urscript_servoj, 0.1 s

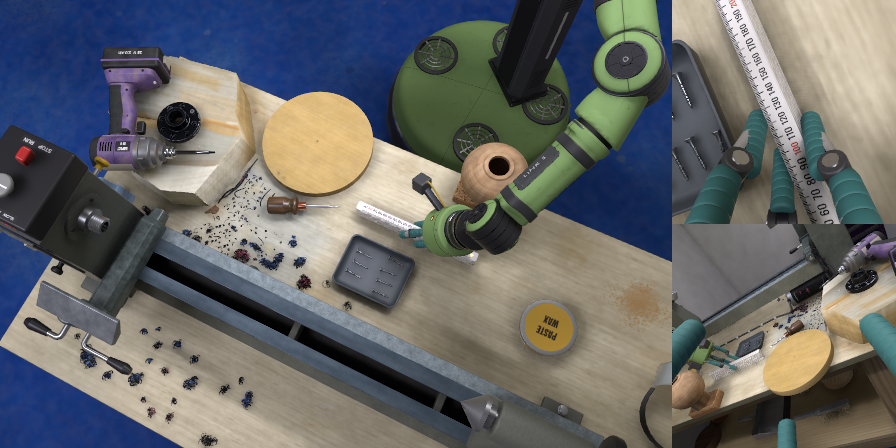R joints 4 13 -9 138 -127 57 -20, 455 -24 1123, 62 78 -7, 78 -63 -1, 102. L joints 72 77 -102 60 -44 54 -84, 463 534 886, 35 -35 -87, -71 -71 0, 26. Torso joints 785. Camera 637 826 1991, -4 -31 -95, -95 32 -6
servoj([0.0715, 0.2309, -0.1652, 2.4049, -2.2135, 0.9933, -0.3570]) # right
rq_move(0) # right
servoj([1.2499, 1.3480, -1.7743, 1.0390, -0.7633, 0.9476, -1.4592]) # left
rq_move(190) # left
set_torso([0.785])

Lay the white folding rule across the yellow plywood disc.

servoj([0.0700, 0.2317, -0.1640, 2.4063, -2.2122, 0.9929, -0.3573]) # right
servoj([1.2950, 1.3790, -1.7667, 1.0812, -0.8145, 0.9737, -1.4105]) # left
rq_move(255) # left
